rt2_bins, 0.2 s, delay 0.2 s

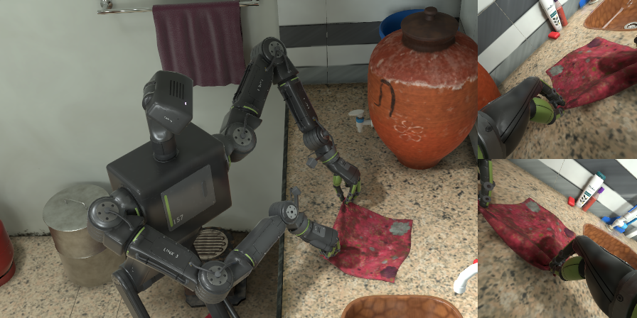R 315 302 906, -6 14 -99, 79 61 4, 0, tips 15 40 125, 23 45 124, 7 52 126, -10 42 56, -22 42 51. L 213 493 922, 6 -11 -99, -89 -45 0, 0, tips 15 -38 124, 24 -52 126, 7 -53 125, -10 -41 65, -21 -39 59. Camera 1301 -689 2413, -63 46 -63, 65 76 -10

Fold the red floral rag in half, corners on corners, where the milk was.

0 128 128 129 128 128 128 255 128 128 128 128 128 128 128 128 128 128 128 128 128 128 128 128 128 128 128 128 128 255 128 128 128 128 128 128 128 128 128 128 128 128 128 128 128
